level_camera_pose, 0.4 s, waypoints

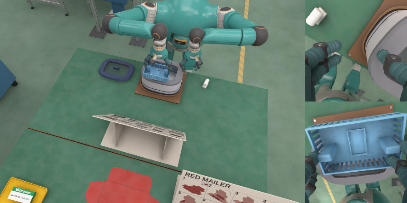R 34 872 738, 0 100 0, -93 0 37, 104, tips 0 -61 146, 12 66 146, -12 53 149. L 217 939 790, 3 100 -1, -97 3 -24, 52, tips 0 39 146, 12 -29 147, -12 -30 147. Base. Camera 1100, 0 86 52, 100 0 0
R508718434500600500407500537104t500500500i500500500m500500500 L554735448503600499403503476052t500500500i500500500m500500500 B500500500

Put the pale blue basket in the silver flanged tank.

R515723451501600500407500537089t500509501i500486502 L570739447504600498402505518038t500491500i500504499m500505499
